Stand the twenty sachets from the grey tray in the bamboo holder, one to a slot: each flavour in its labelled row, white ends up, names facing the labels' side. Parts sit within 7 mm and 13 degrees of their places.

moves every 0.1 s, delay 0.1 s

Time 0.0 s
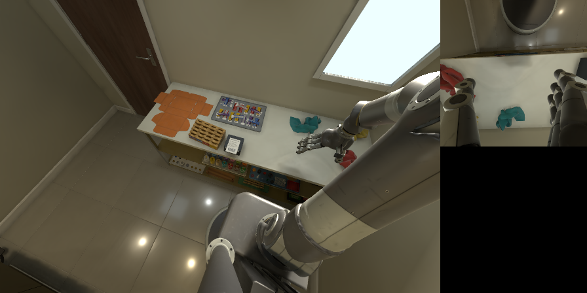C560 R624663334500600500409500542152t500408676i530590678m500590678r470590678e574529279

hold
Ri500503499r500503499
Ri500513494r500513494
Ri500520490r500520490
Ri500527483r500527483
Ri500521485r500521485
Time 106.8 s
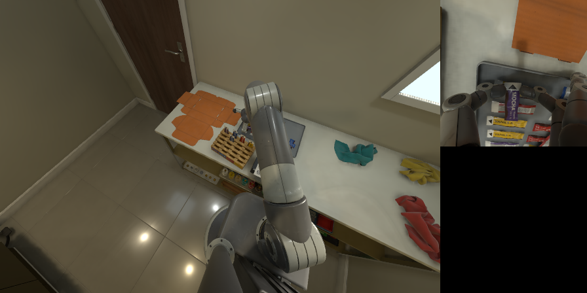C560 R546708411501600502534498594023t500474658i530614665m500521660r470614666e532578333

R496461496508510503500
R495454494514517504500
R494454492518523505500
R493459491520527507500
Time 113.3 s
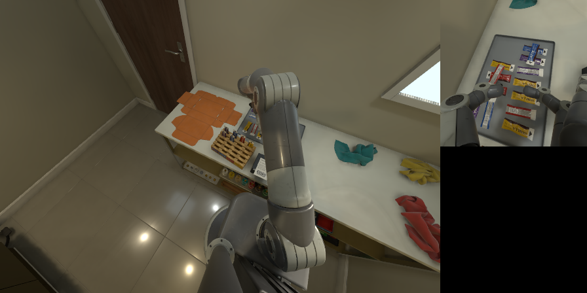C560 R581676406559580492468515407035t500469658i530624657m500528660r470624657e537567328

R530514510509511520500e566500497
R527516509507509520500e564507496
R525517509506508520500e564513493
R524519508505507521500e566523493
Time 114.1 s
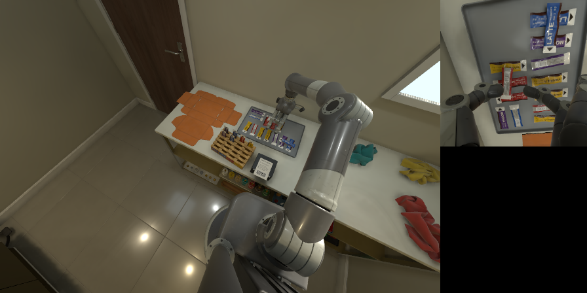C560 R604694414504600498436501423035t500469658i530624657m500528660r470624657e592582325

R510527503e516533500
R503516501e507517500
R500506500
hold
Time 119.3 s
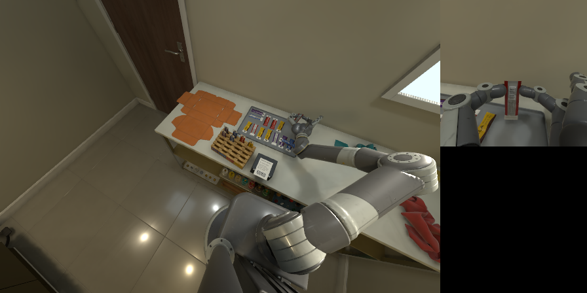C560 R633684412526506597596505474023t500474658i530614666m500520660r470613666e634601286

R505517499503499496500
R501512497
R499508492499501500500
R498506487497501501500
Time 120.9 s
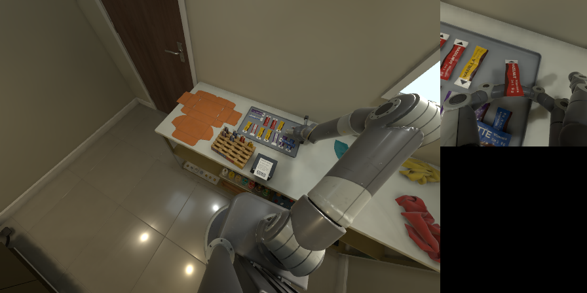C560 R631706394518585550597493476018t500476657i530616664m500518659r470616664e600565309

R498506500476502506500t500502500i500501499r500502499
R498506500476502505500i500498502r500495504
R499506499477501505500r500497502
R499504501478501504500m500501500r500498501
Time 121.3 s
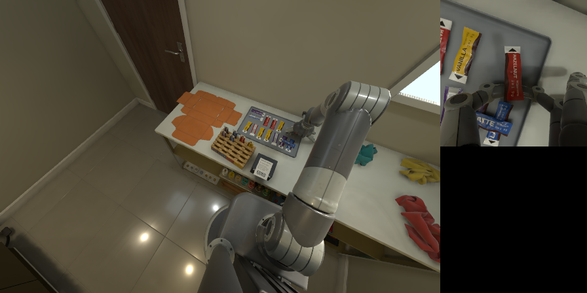C560 R630710393510598518597494476016t500477657i530616664m500517659r470617663e584571323

R500502500481501503500i500504497
R499500501489501502500i500503497r500501499
Ri500503497r500503498
Rm500501500r500503498
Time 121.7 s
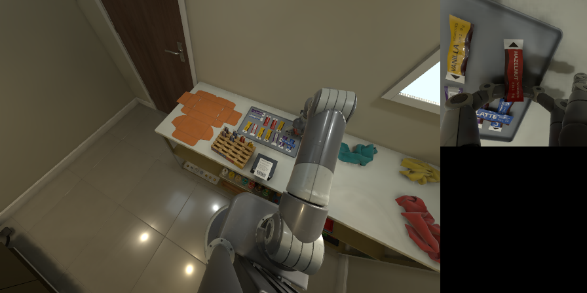C560 R630710392507600500597493475017t500478657i530620661m500518659r470618663e581580329

Ri500501499r500503498
R499501499t500499500
R498500494t500497500i500501499m500503500r500502498
R498497489t500494501i500503498m500507501r500503497e502489494
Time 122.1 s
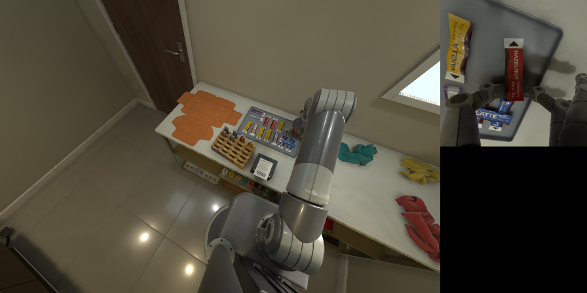C560 R630710391507600500597493475019t500477657i530621660m500519660r470621660e581579328

R496491482t500493501i500504497m500508501r500504496
R497484485500502501500m500506500
R501476507500506503500t500497500
R507474530499507504500m500502500
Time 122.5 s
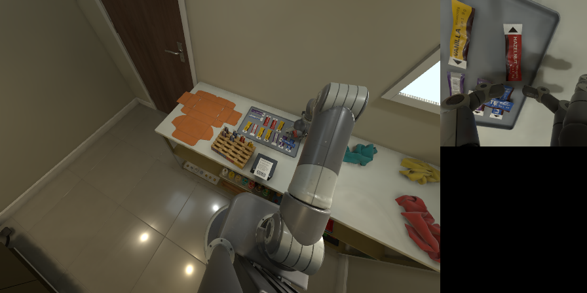C560 R629703389505600500596495471033t500471658i530625657m500527660r470624657e581572326

R511483542499504503500t500499500
R510495543500500502500
R509503540500495501500
R508510532501493500500
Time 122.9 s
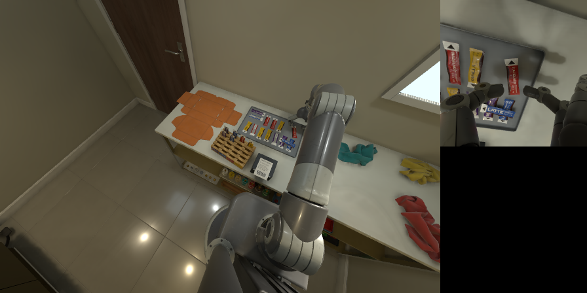C560 R633699404502600499595498469035t500470658i530625657m500528660r470625656e584583329

R504517517501495500500
R502518506
R501511501
hold
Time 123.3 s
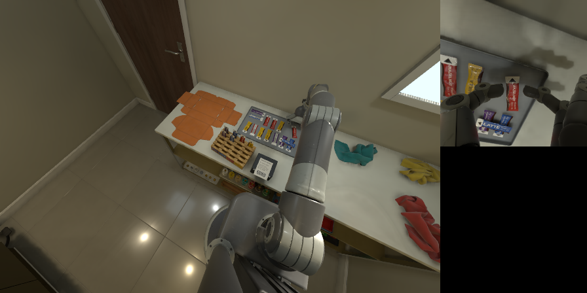C560 R635705411502600499597498475035t500470658i530625657m500528660r470625656e587599332

hold
hold
hold
hold
hold
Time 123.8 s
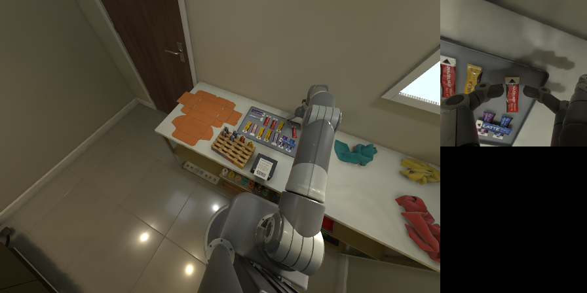C560 R635706411502600500597498475035t500470658i530625657m500528660r470625656e587599332

hold
R500501500
R500507500500498500500
R500513500499496500500
R500516499
R500513500500499500500
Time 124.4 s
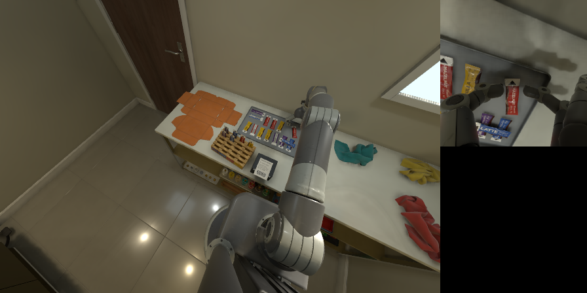C560 R635709411502600499598498478035t500470658i530625657m500528660r470625656e587602333

R500507499
R500502500
hold
hold
Rt500505500m500495500
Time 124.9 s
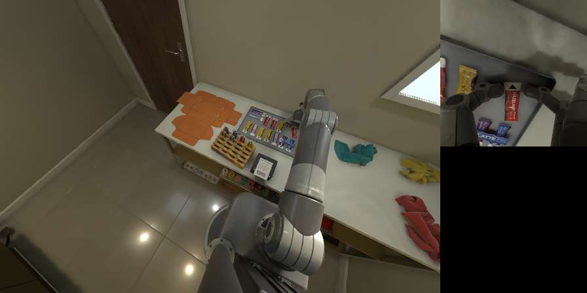C560 R635712411502600499598498479035t500470658i530625657m500528660r470625656e588604333

hold
Rm500495500
Rt500503500m500495500
Rm500495500
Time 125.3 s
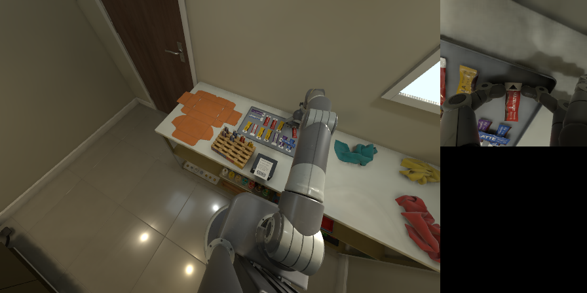C560 R635712411502600499598498479026t500474658i530625657m500523660r470625656e588604333

Rt500499500m500498499r500499501
Ri500497503r500497503
Ri500495504r500496504
Ri500495504r500494505
Rt500501500i500496503m500498500r500492506
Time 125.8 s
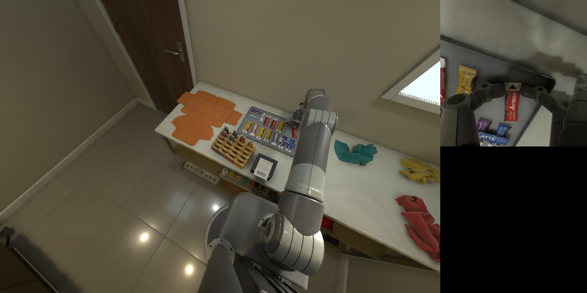C560 R635712411502600499598498479025t500473657i530620661m500521659r470621660e588604333

Ri500494504r500493505
Ri500494504
Rr500498502
R500498500t500502500i500498502
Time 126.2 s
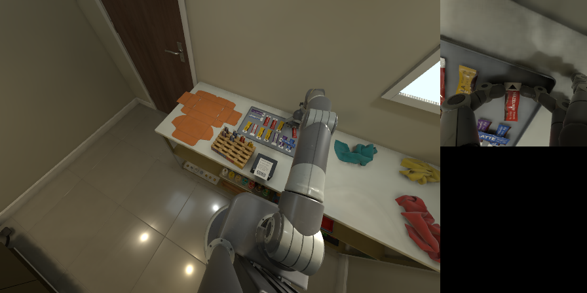C560 R635712411502600499598498479024t500473657i530614665m500521660r470614665e588604333

R499492499r500499501
R498483499500499500500m500498499
R496473498m500497499
R491463496500495497500
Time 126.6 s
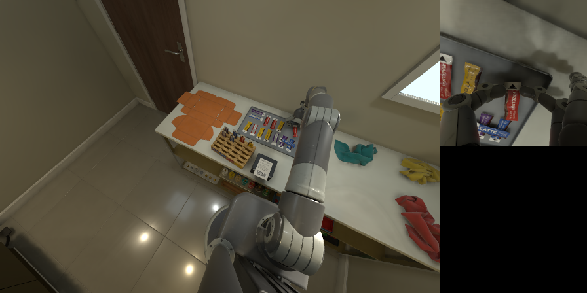C560 R634705410502600499598498480023t500474658i530613666m500520660r470613666e586597332

R485451493499488492500
R479445490495477486500e454442495
R475447489491466480500
R473454489486459478500
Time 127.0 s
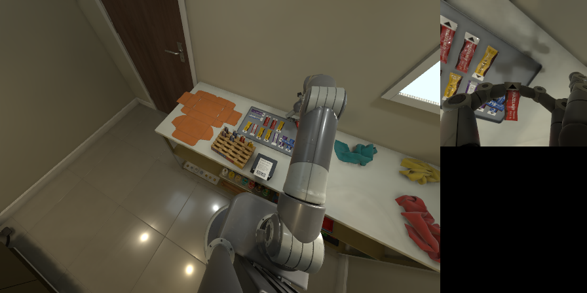C560 R626683407522597498597478514023t500474658i530613666m500520660r470613666e568573330

R473459488481456479500
R473463487477457480500
R471467487473458482500
R470470486470459483500
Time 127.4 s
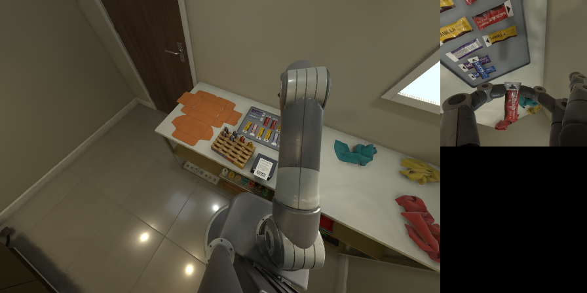C560 R614666401552585494556471577023t500474658i530613666m500520660r470613666e547560325

R469473485468460485500
R468476484466462486500
R467479484464463487500
R466482483463464487500
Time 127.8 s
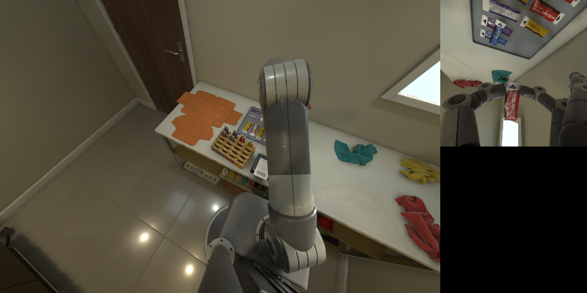C560 R602656395570571493505505600023t500474658i530613666m500520660r470613666e535555320

R465484482462466488500
R464486482461467488500
R464487483461467488500
R464489481461468488500
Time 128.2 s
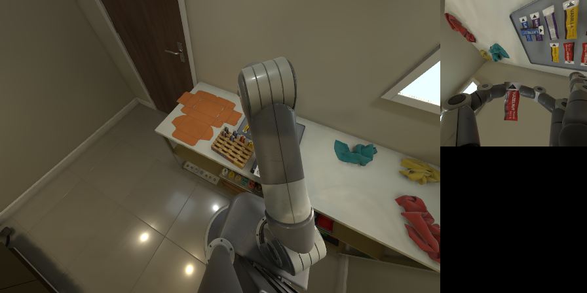C560 R585648386585553500459566563023t500474658i530613666m500520660r470613666e520549310

R464491480461469487500
R464493480461469486500
R464494481461470485500
R464495480461471483500
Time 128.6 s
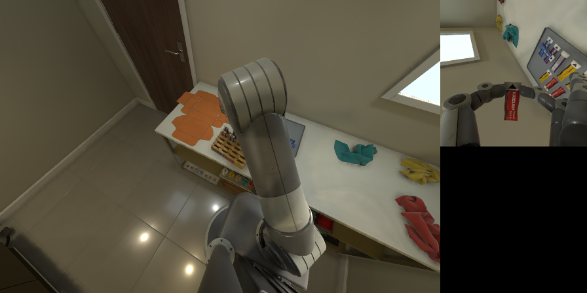C560 R571645379590541514458591500023t500474658i530613666m500520660r470613666e513545302

R464496479462471482500
R463498479463471480500
R462500478464471477500
R461503477466471475500
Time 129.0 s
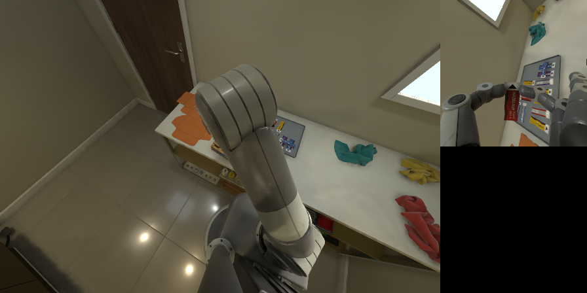C560 R552643369588527538507573432023t500474658i530613666m500520660r470613666e503541290

R461506478468471473500
R462510477471472469500
R461516477474473465500
R461526480479476466500
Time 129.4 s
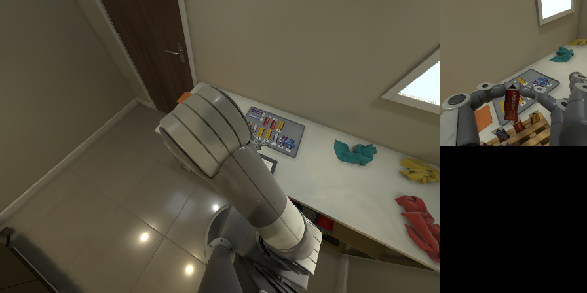C560 R536646361577515562557527423023t500474658i530613666m500520660r470613666e494543282

R465537485485481472500e453545495
R477541495491487479500e459549504
R495537511496494489500
R508529520499498497500
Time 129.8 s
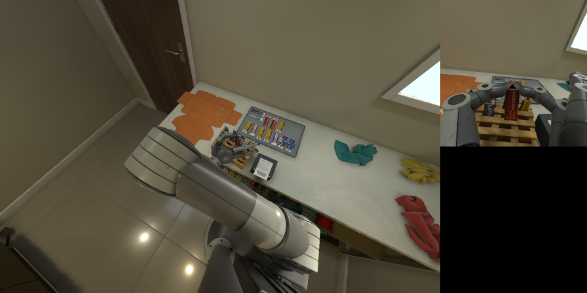C560 R524663359562502579578484439023t500474658i530613666m500520660r470613666e473566282

R514519521500499500500
R512510515
R506503507
hold
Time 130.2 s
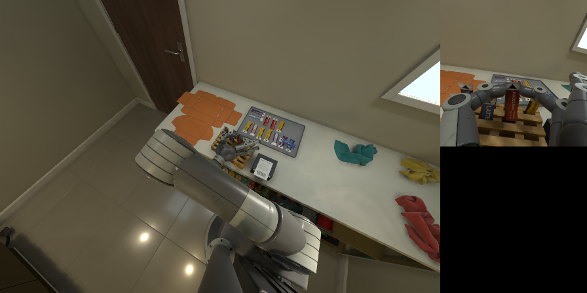C560 R528669365561501579578483440023t500474658i530613666m500520660r470613666e471573287

hold
hold
hold
R501504501
R502508502500499499500
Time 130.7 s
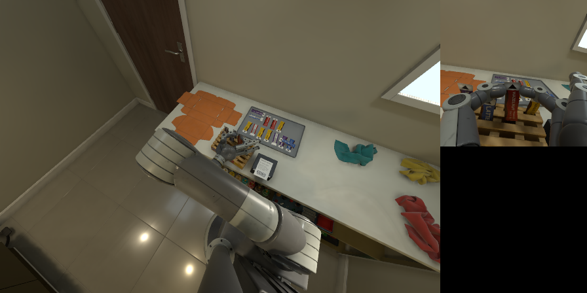C560 R528669365561502579578484440023t500474658i530613666m500520660r470613666e471573288

R498508504
R495507504501500501500
R499507500502500503500
R504508497504500505500
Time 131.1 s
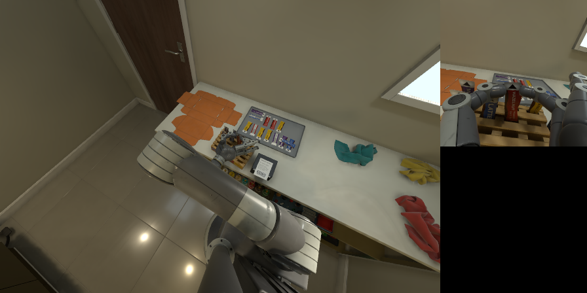C560 R527672367561501579579484440023t500474658i530613666m500520660r470613666e470576289

R507511494505500507500
R508514493506500508500
R506515495504500506500
R503513497502500503500
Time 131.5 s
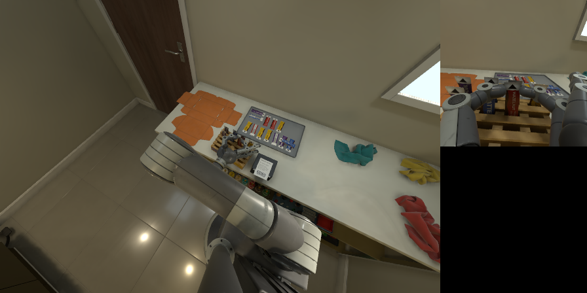C560 R530677364560501580580496440023t500474658i530613666m500520660r470613666e469581291

R501507499
hold
hold
R500500499m500498499
R499499498t500501500m500499500
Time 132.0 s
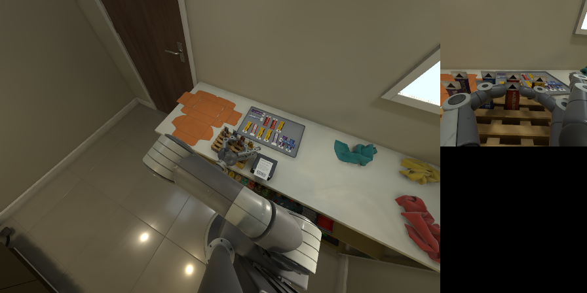C560 R530680364560501580580499440023t500474658i530613666m500520660r470613666e468584292

R497497496t500499500m500501500
R496493494t500498500m500502500
R498482494t500496500m500504500
R505472497498501500500t500495500m500505500e513467495
